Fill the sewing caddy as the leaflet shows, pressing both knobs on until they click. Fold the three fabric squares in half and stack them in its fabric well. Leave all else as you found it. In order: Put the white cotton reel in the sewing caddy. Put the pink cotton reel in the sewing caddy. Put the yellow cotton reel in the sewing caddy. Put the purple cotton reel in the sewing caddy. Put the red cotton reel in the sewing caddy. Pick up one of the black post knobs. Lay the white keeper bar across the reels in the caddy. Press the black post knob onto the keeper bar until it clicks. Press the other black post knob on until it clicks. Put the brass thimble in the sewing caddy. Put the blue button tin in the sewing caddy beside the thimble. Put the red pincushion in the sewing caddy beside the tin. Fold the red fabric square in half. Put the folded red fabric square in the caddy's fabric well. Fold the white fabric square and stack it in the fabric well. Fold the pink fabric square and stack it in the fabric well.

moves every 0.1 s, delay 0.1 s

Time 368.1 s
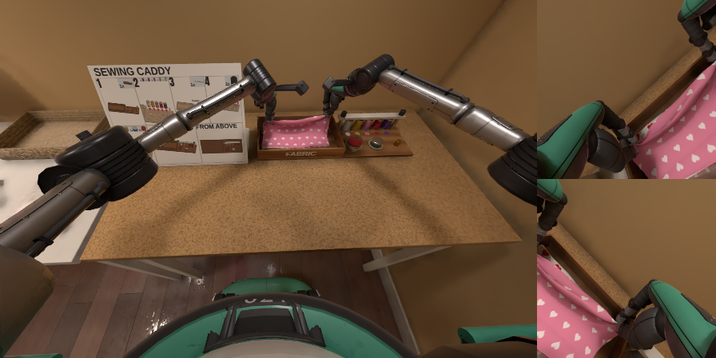C556 R553599391500600507474493596000t516534624i522545624m507544625r490543556l478542551e599548290 L501598386500600507492507401000t517468624i524455624m507456624r489457556l478458551e439556298

R501491486495500500500 L501493490496500500500
R500491486495500500500 L501493489496500500500
R501492486495500500500 L500494489496500500500
R501493485495500500500 L500495489496500500500
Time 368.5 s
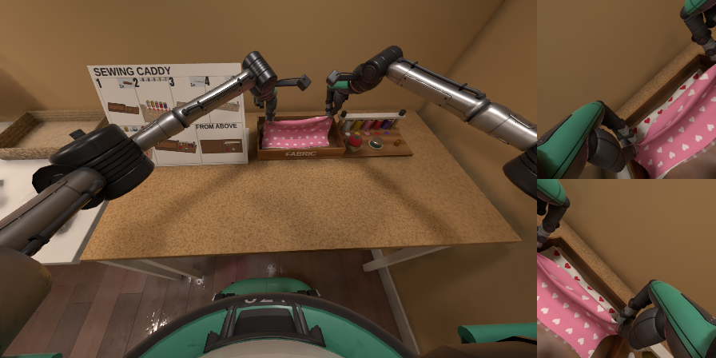C556 R554595385500600501475499597000t516534624i522545624m507544625r490543556l478542551e602546288 L502595381500600501492501400000t517468624i524455624m507456624r489457556l478458551e437556298

R501494485495500500500 L500495489495500500500
R500494486495499500500 L500495489495500500500
R500495488496499500500 L501496491
R500496491497500500500 L501497494498500500500
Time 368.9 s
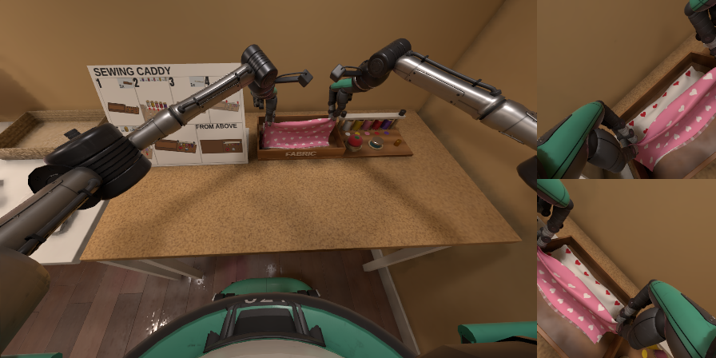C556 R554593379500600494474506596000t516534624i522545624m507544625r490543556l478542551e605545286 L502593377501600495492495400000t517468624i524455624m507456624r489457556l478458551e436556298

L500499497498500500500
R500499499499500500500 L500499499
hold
hold
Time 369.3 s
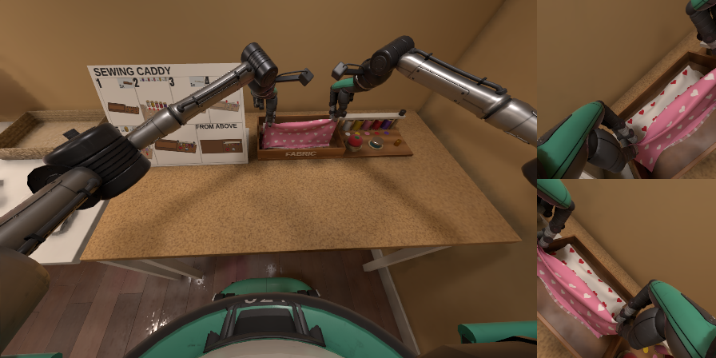C556 R554592377500600492474508596000t516534624i522545624m507544625r490543556l478542551e606544286 L502593375501600493492493401000t517468624i524455624m507456624r489457556l478458551e436555298

hold
hold
hold
hold
